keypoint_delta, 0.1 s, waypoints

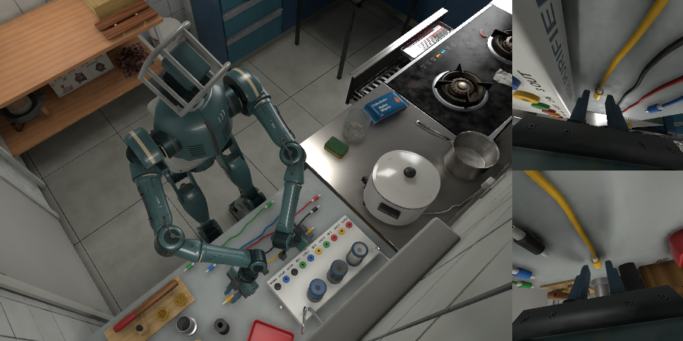R -155 1394 263, -49 77 -41, 64 0 -77, 29. L 138 1397 503, 49 77 41, -63 -1 77, 29. Base. Camera 1424, -4 87 49, 100 5 0

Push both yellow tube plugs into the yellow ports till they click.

R498510500500500499501500499 L501508503502500499501500498 B499500500
